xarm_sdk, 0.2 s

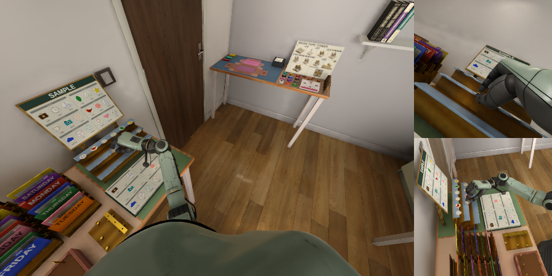R 753 82 115, 54 63 -56, 43 37 82, 1, tips 19 41 149, 22 69 150, 8 52 88, -13 49 78. Base. Camera 95 -45 722, 55 -38 -75, -57 -82 0
arm.set_servo_cartesian([753.0, 82.0, 114.7, 124.2, -4.3, 136.6])
arm.set_gripper_position(7)
arm.move_thumb(19.4, 40.7, 148.7)
arm.move_index(21.6, 69.0, 149.8)
arm.move_middle(8.0, 52.4, 87.7)
arm.move_ring(-13.5, 48.9, 77.8)
base.move(0.0, 0.0, 0.0)

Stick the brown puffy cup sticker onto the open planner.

arm.set_servo_cartesian([752.4, 81.9, 123.6, 124.1, -4.3, 136.6])
arm.set_gripper_position(0)
arm.move_thumb(19.6, 42.1, 147.9)
arm.move_index(21.4, 69.6, 149.8)
arm.move_middle(7.9, 52.4, 88.0)
arm.move_ring(-13.5, 48.9, 77.9)
